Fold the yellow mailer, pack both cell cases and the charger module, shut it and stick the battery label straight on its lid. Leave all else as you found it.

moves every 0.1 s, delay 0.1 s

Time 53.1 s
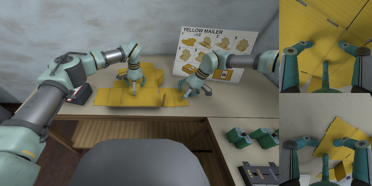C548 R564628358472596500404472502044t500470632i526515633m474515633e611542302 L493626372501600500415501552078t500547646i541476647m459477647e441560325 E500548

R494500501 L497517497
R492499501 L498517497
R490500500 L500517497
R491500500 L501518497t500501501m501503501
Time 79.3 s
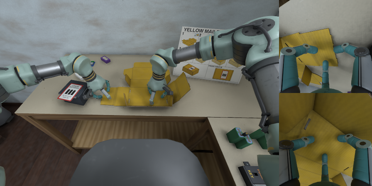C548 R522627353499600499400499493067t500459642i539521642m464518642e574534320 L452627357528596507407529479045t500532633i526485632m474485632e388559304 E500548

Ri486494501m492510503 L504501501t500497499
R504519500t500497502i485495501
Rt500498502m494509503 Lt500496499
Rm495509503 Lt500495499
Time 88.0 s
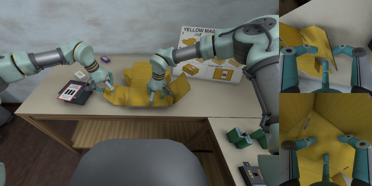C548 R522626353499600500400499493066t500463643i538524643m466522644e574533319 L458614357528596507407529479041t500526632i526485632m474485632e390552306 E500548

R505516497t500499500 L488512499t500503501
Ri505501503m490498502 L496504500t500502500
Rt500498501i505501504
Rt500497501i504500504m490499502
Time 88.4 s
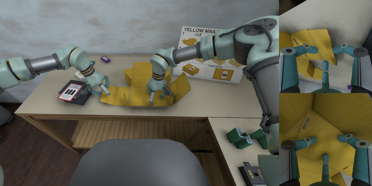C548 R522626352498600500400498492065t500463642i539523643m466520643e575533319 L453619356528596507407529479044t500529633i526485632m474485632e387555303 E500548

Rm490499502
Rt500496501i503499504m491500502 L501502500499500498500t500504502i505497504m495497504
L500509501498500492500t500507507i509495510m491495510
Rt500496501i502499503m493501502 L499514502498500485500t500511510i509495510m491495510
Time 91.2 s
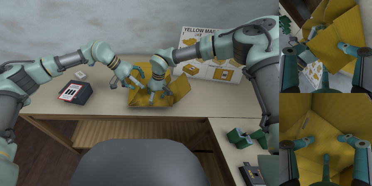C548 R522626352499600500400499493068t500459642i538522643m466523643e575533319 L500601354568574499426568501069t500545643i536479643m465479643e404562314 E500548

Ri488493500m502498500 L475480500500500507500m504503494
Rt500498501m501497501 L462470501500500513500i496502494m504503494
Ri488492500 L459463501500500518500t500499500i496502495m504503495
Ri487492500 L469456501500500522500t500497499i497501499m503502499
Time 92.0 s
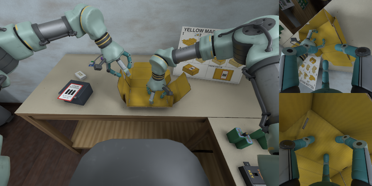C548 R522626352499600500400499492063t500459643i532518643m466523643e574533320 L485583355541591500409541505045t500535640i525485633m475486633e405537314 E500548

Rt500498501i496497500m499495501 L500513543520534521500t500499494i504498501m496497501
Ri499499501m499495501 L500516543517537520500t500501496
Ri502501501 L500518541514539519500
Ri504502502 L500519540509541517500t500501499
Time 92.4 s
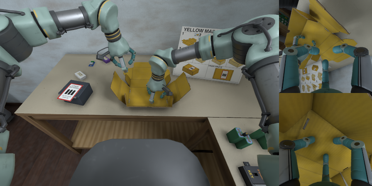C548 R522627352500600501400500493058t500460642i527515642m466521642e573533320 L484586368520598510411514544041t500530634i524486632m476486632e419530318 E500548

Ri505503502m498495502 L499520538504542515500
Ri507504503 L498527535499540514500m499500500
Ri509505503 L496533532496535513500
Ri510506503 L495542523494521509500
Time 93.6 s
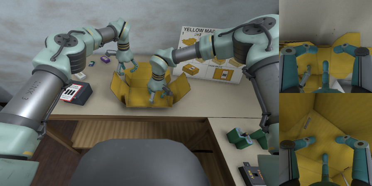C548 R522627353500600502400500493062t500461642i533519642m465518643e574533319 L480608387500600501453499588046t500531633i527485633m473485633e448543324 E500548

R503518496 L498522499500499500500
R502518497 L499533499t500497500i495503500m504502500
Rm495500503 L503534499t500495500i496503500m504503500
Rm494501502 L506525499500499499500t500495500i496503500m504503500
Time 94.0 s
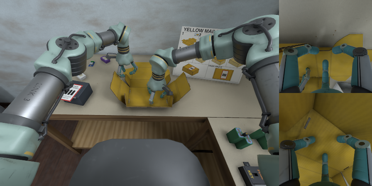C548 R522627353500600501400500493064t500461643i536521642m466518643e574533319 L480614387500600501452499588038t500528633i522487633m477486633e448547324 E500548

R503519496m494502502 L508515499i495503500m504503500
Ri511506504 L507507498t500497500i495502500m505502500
Rt500497501i510506504m493503502 L507501497t500497500i495502500m505502500
Ri509505504 L507497497t500497500i495503500m505502500
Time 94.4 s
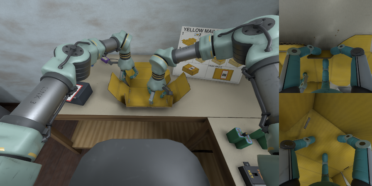C548 R522627353499600501400500493065t500461643i538522642m466518643e573533319 L481621387500600501452500588028t500523633i518490633m480489633e449551324 E500548

Rm493504502 L507495498t500496500i495503500m504503500
Rt500496501i508505504 L507495499t500496500i495503500m504503500
Rm492505502 L506495499t500496500i495503500m504503500
L505496499t500495500i495503499m505502500
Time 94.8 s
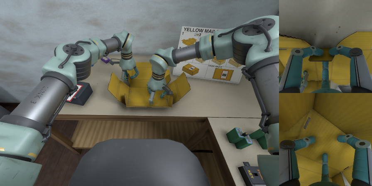C548 R522627353499600500400499493065t500461642i538522643m466518643e574533319 L484620386501600501452500587017t500519633i513493633m486492633e450551324 E500548

Ri507504504m492506502 Lt500495500i495503499m505502500
Rt500496502i507504505 Lt500495500i494503499m505502500
Rm492507503 L500499500t500495500m502502500
Ri506504505 Lt500495499i495502499m500500499
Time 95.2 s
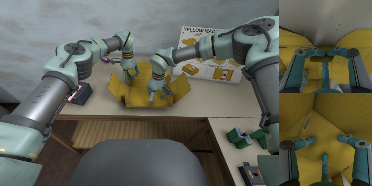C548 R522627353499600500400499493065t500461642i538522643m465518643e574533319 L485619386501600501452500588006t500513633i509496633m490494633e451550324 E500548

Ri506503504m492507502 Lt500495500
Lt500497498i494502496m506503496
Rt500495501i505503504m493508502 Lt500492493i487507488m515509489
Lt500487488i480511479m522513480
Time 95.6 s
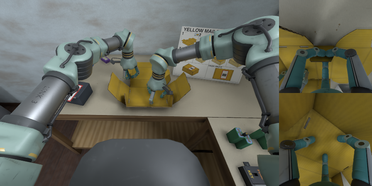C548 R522626353499600500400499493066t500461643i537522643m464519643e574533319 L485619386501600501452500587003t500509633i507497634m489493634e451550324 E500548

Lt500484486i477512476m524514477
Ri504503504
Rm496506502
Ri503503504m497505502
Rm498505502
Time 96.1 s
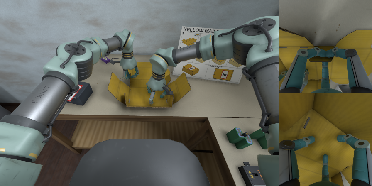C548 R522626353498600500400498493070t500460643i537521643m460523643e574533319 L485619386500600501451499587000t500508632i505499632m491494633e451550324 E500548

Rm500504502 L502499499
Ri502504504m501503502 L505497496501499501500
L510495491502498501500
R504519497500502498500m503501501 L513494485504493502500
R504519498500504498500i501504503 L514494480505489502500
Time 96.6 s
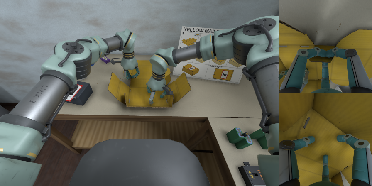C548 R522626353498600500400498493070t500460643i538520643m460524644e574533319 L486618385499600503450497586000t500508632i505500632m491494633e451549324 E500548

R504519499500505498500m504500501 L514495475506484502500
R504518500500505498500t500497502m504499501 L512497471506481502500
R503518500500504498500i498505503m504497501 L511499468506480500500i478509478m524515475
Ri497506503 L509502468507481499500
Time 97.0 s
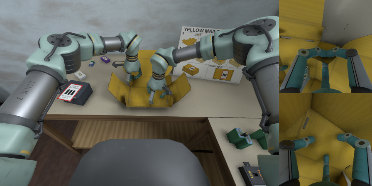C548 R522626353498600500400498498071t500460643i540519643m463525643e574534319 L489616378494599510435488575001t500509631i505501632m491494634e444544324 E500548

R503518499500502498500i495506503m504495501 L508506470506483498500
Rm504494501 L507508473506485497500
Ri494506502m504494500 L506508480504490497500
R504519498t500498501i493505502m503494500
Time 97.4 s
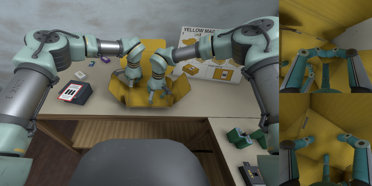C548 R522626354499600500400499499070t500459643i539521644m464524644e574534320 L490617370493598518421484560001t500509631i505501632m490495634e438541324 E500548

Rm503494500 L504504494500498499500
Ri494504502m503493501 L504502496
Ri494503502m502494501
Rt500499501i495501502
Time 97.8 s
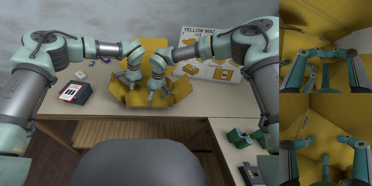C548 R522626354499600499400499500067t500458643i536523643m465520643e573534320 L491618368494598519419484556001t500509631i505501632m490495634e436541323 E500548

Rm501497500
Rt500500501m501499500
Ri497499501m500499500 L504503496
Rt500501500 L505505491501499499500
Ri497498501m500500501 L505508486502496499500
Ri497497502 L506509485503495498500
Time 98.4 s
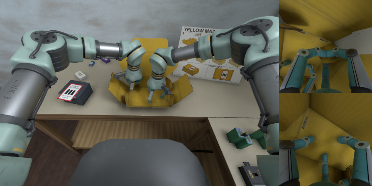C548 R522626354500600499400500500066t500459643i535524643m466518643e573534320 L491618368493598519419484556001t500509631i505501632m490495634e436541323 E500548

Ri497496502m499501501 L506510487503496498500
R505518497500498499500 L505513491
R505518496500496499500t500502501i497495503m499502502 L504516494500499499500
R505519495500494499500i497494503m499502502 L503520497496500500500
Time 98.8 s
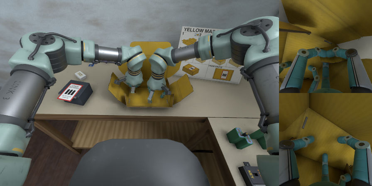C548 R522627354500600499400500500066t500458643i535524643m466518642e573534320 L491621364494597523415483551000t500509631i505500632m490496634e434543323 E500548

R505519494500494499500m499503502 L502524499493500500500
R505519495500495499500 L502529499489501500500
Rt500502500i500494502m500504501 L501529500487501501500
Ri502494502 L500526500485501501500t500484488m526510477
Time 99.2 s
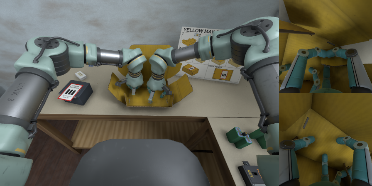C548 R522627354499600500400499494064t500460643i531522643m464518643e573534321 L492624365494598518415486551001t500509631i505500631m488498633e436546325 E500548

Ri504495502m501504501 L500523499485501501500
Rt500500501i505497503
Ri505499503
Ri506500503m500503502
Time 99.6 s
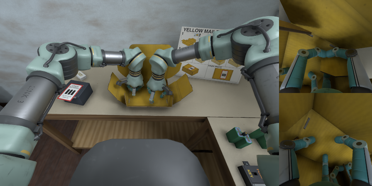C548 R522627354500600501400500493061t500461642i532517642m464520642e573534320 L492629364494600504415493553001t500509631i504500631m488499633e440550325 E500548

Ri507502503 L499508499498500501500i479510479
Rt500499502i507502504
Ri508503504
Rt500498502i509504504m500503503 L499509499497500501500
Ri510505504 L499512499494500501500
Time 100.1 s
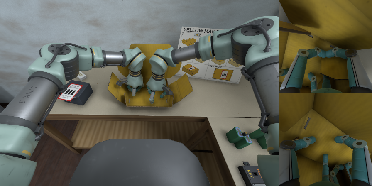C548 R522627353500600501400500494061t500462642i532517642m465521643e573534320 L492629364494600503416494553000t500508631i504500631m488499633e440551325 E500548

Rm499503503 L499514499492500501500
Rt500497501i511506504
Ri512507504 Lt500485489m525509480
Ri513508504
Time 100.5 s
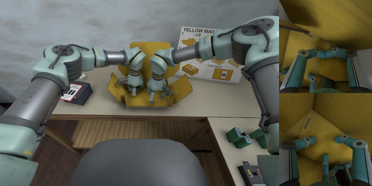C548 R522627354500600501400500494061t500462643i532517642m465521643e573534320 L492630364494600498416496553000t500508630i503499631m490500630e442552325 E500548

hold
Rt500497501i513509504m498503502
R502517496t500495503i515511505m496504504
R503498496498502499500t500486505i524516505m487509505
R504473495498504499500t500484505i527518505m485510505
R506448494499498499500t500484503i527517503m483510504
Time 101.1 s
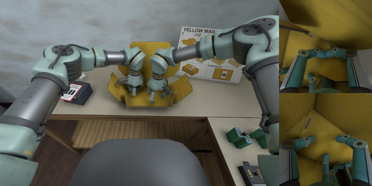C548 R523626353500600500400500494074t500454646i539523646m463524646e574533320 L492630364494600498416496554000t500508630i503499631m490500630e442552325 E500548

R507427494501488500500t500497500i507505500m493503500 Lm524508482
R514421489501476500500t500502500i491495500m502497499
R521426485502467501500t500504499i486491499m505495498
R535441481504461503500i489493499
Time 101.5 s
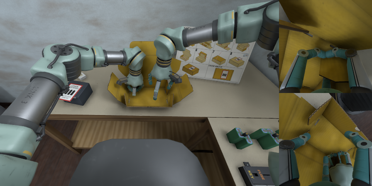C548 R526604350500600501402500479097t500447647i553531648m453528648e578520314 L492630363495600498416496554000t500508630i503498631m490500630e441551324 E500548

R547458477507457506500i494496499
R556472474509455507500t500501500m501499500e573491454
R560479473511453507500
R561487472512453504500
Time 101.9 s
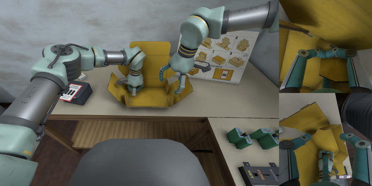C548 R541590343491599507424498435086t500449646i544526647m456526647e597511301 L492630363494600498416496553000t500508630i503498631m490500630e441551324 E500548

R561495472513454501500
R558512473513459494500e557532454
R552529476512464488500e546539465
R539544480511472485500e532543481
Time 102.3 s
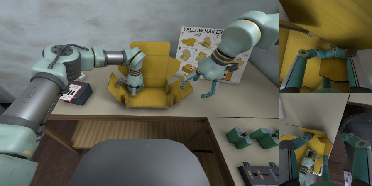C548 R561589334485598516465510407086t500450647i544526647m456525647e620516283 L492630364494600498416496553000t500508630i503498631m490500630e441551325 E500548

R525551485509479485500e519538494
R506552491506487490500e504529509
R489550495503493494500
R476538498502497495500
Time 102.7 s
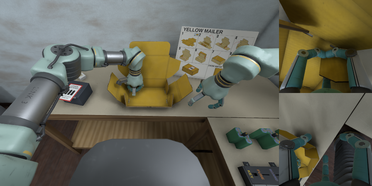C548 R569606329495597523490523403086t500450647i544526647m456525647e628529278 L492630364495600498416496553000t500508630i503498631m490500630e441551325 E500548

R469523498503499494500
R467510498504499492500
R467505498504499491500
R468503499504500492500
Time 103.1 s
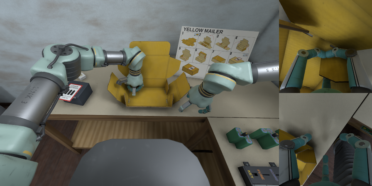C548 R560614328502596527494527404086t500450647i544526647m456525647e621531290 L492630364495600498416496553000t500508630i503498631m490500630e441551324 E500548

R470502499503502494500
R472502499502503495500
R473501499502503496500e464495526
R478498503506499498500e472495518
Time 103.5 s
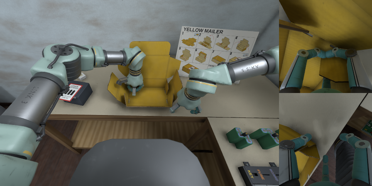C548 R550615328510595530494530405086t500450647i544526647m456525647e609529301 L492630364494600498416496553000t500508630i503498631m490500630e441551324 E500548

R483493509511493499500
R489490513515489500500
R491489515516487501500
R490491516513484503500
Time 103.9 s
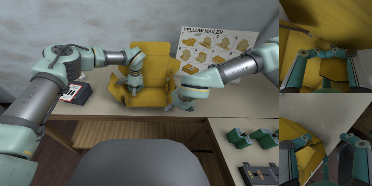C548 R545613332508590542501542409085t500450647i544526647m456525647e602527306 L492630363494600498416496553000t500508630i503498631m490500630e441551324 E500548

R487493516509481506500
R484495516505479507500
R483497516503478508500t500499500
R480499517500480507500e518517492
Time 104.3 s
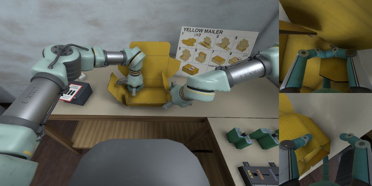C548 R541611337493586551516552416085t500451646i544526647m456526647e606529303 L492630364494600498415496553000t500508630i503498631m490500630e441551324 E500548

R479502518496484507500e510517497
R478503519493487506500t500499500m500498500
R478503519492489506500
R483502515494492504500
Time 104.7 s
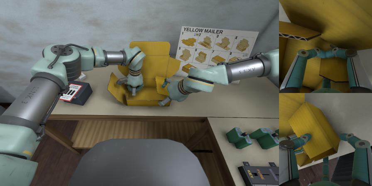C548 R534611343478586545528550418086t500449646i544526647m456526647e610533301 L492630364495600498415496553000t500508630i503498631m490500630e441551325 E500548

R489501509
R495501504498499501500
Rm500496500
Rt500501501
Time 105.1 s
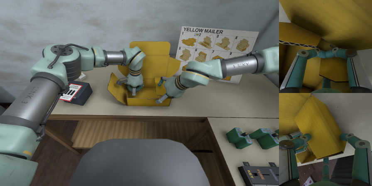C548 R531612345473587540531548418087t500449646i544526647m456527647e609534303 L492630364494600498416496553000t500508630i503498631m490500630e441551324 E500548

Ri499499500
R501501501497500501500t500505500i500499500m499498500
R504503501491499504500i499500500
R506505502486498504500i499500500
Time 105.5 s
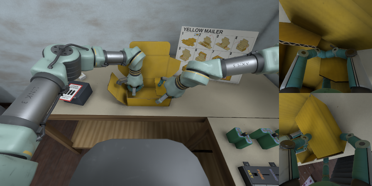C548 R531612345472588539531547417086t500450647i545525647m456527647e609534303 L492630364495600498416496553000t500508630i503498631m490500630e441551325 E500548

R505509502483497498500t500505500m499499500
R502510502484496490500t500505500
R499511501486495486500t500505499
R498511500488496485500t500505498
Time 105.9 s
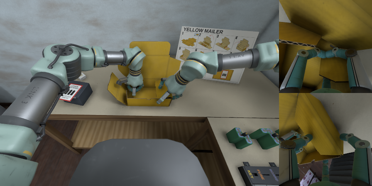C548 R532614346472593524534533412085t500453647i544526647m454527647e607534304 L492630364494600498416496553000t500508630i503498631m490500630e441551324 E500548

R499512499490497487500t500505497
R501511498493498489500t500506495
R502510497495498491500t500507494i501500500
R502508497498498493500t500507494
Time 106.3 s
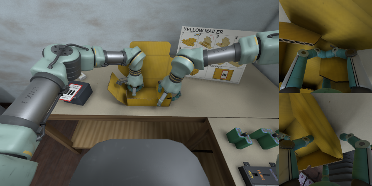C548 R532618345486598511541516411082t500457644i544526647m454527647e598531309 L492630363495600498416496553000t500508630i503498631m490500630e441551324 E500548

R503507498499498496500t500507494
R503507498500498498500
R503507498500497499500
R503506497500497499500
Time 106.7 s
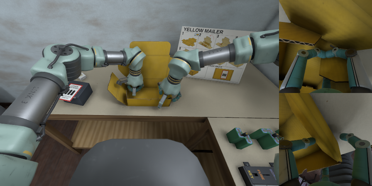C548 R534621344491599509545512412078t500463637i545526647m454527647e595531311 L492630363495600498416496553000t500508630i503498631m490500630e441551324 E500548

R503504497500497499500
R503503497499497498500e498499501
R504502498499497498500t500506502i488493499m512493499
R504501498499496498500t500514500i473485494m527484494
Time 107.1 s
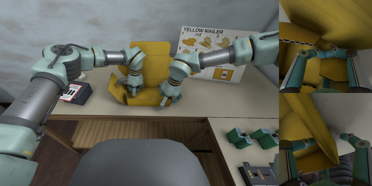C548 R535622343492599509548512413078t500464636i545526647m454527647e595532311 L492630363495600498416496553000t500508630i503498631m490500630e441551324 E500548

R504501497499497498500t500522493i461478485m539477486
R504501497499497497500t500520487i468481485m532481486
R503500498499497497500t500513487i480489490m521488490
R502498499499497498500t500509492i480492488m515491490
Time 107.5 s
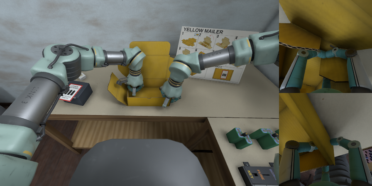C548 R536624342494600507552509415027t500482632i521509641m481511641e595531311 L492630363495600498415496553000t500508630i503498631m490500630e441551324 E500548

R502498499499497498500t500514493i477493472m516490475
R503499498499498498500t500513495i477493471
R503500497499498497500t500512496m513490479
R502499498i481494482m508492489 L497512497
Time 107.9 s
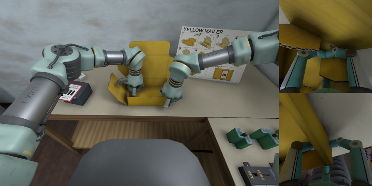C548 R538624341497600505555506417015t500489627i518507633m487509631e594531311 L492630363495600498415497553000t500508630i503498631m490500630e441551324 E500548

R501499498499498498500i484495488m504495497
R501500498499499498500t500508493i485494489m501497500
Ri486493489m500498502
R501502498503500500500t500509492
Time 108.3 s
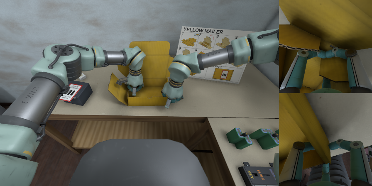C548 R539624340499600504557504418009t500491629i515509628m491507625e594530311 L492630364495600498416496553000t500508630i503498631m490500630e441551324 E500548

R501505497512501502500t500515490i481490487m506495499e515510495
R500508496520502505500e523517492
R500511495523503507500e522519492
R499513495520503507500t501515489i481489487m505495498e519519494
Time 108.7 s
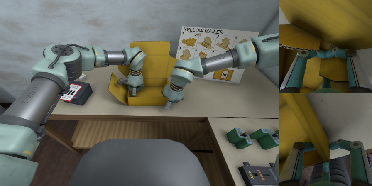C548 R539624341498599515556514419009t500492629i515509629m491507627e597531310 L493630364494600498416496554000t500508630i503498631m490500630e442551324 E500548

R499514495t500514491i482489488m510492491
R499513496505501502500
R499509497
R499505498
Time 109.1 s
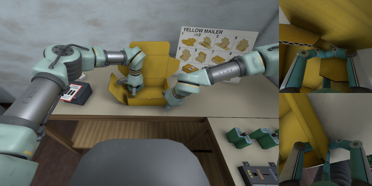C548 R538626341493594534553532422008t500492629i516508629m492508625e601535308 L492630364494600498416496553000t500508630i503498631m490500630e441552325 E500548

R499503498
R499502498
R499502498
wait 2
L497507497500500501500t500486490i482510481m522509483
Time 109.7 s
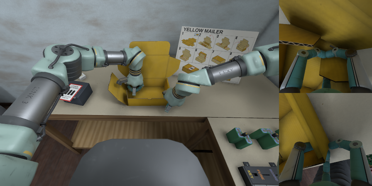C548 R538625340493594533553532421008t500493630i515508630m493508626e601535308 L492630364494600498416496553000t500508630i503498631m490500630e441551324 E500548

Ri482490486 L497501496503500501500t500493495i490505490m514505491
L497491496506499501500t500503501i503498499m502498500
L498480496509499501500t500508502i510494502m496494502
L499465498511500500500m495494502
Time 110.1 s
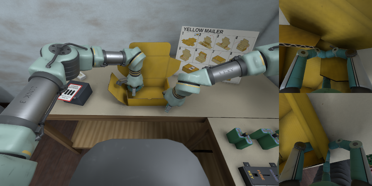C548 R538625340493594533553532421008t500493630i515508630m493508626e601534307 L492629363494600501416494553000t500508630i505498631m489499631e440550324 E500548

L500454498511500500500t500507502i508495502m496493502
L503447499508500499500i504497501m499496501
L510446499506500498500
L528455499503500495500
